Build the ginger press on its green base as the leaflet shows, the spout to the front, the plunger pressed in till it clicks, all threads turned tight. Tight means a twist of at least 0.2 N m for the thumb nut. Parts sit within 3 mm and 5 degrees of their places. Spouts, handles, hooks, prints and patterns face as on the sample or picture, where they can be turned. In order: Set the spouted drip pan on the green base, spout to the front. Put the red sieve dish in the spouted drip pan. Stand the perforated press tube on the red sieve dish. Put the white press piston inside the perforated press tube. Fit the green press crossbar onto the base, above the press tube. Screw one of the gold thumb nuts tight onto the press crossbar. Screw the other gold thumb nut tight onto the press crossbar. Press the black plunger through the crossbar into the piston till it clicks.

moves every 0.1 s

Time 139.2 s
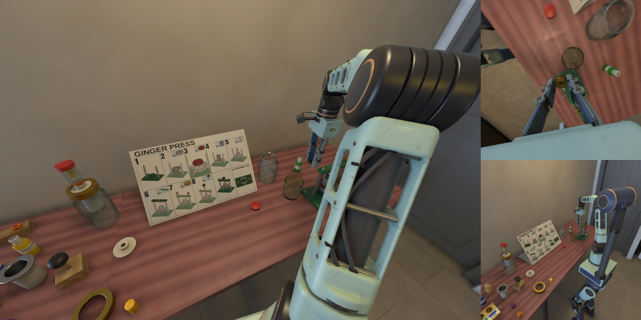C537 R573599387500600500480500598028e548515304

R524483510500484500500
R529493511500483500500
R529505511500483500500
R527514510500484500500
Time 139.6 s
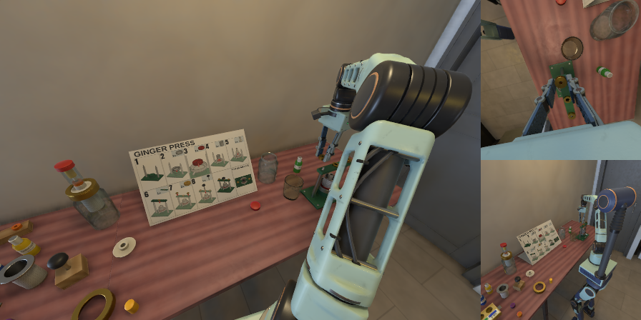C537 R585598392499600500456500590028e554520309

R519521507500487499500
R512523504501491499500
R505518501
R502511500500499500500
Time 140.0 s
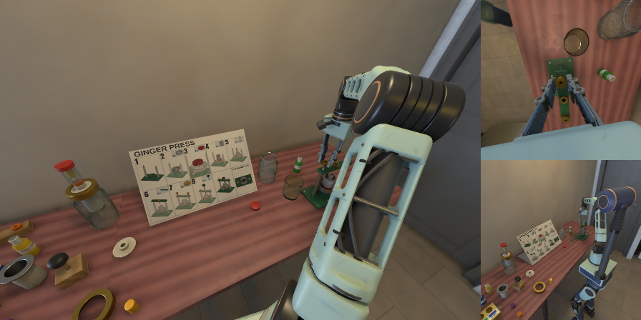C537 R590606393500600500446500584028e558523312

R500505500
R500502500
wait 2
R500501501
R499503502
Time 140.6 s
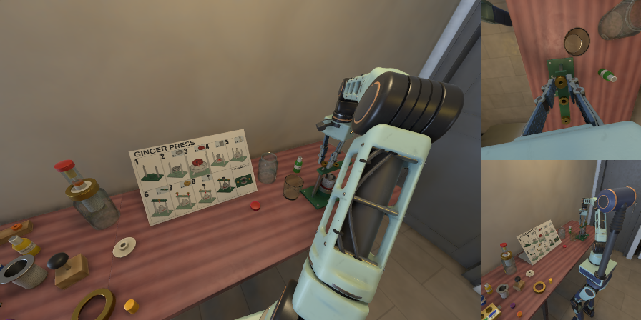C537 R590607394500600500446500584028e559524313

R499505502
R500505501
R500504500
R500504500
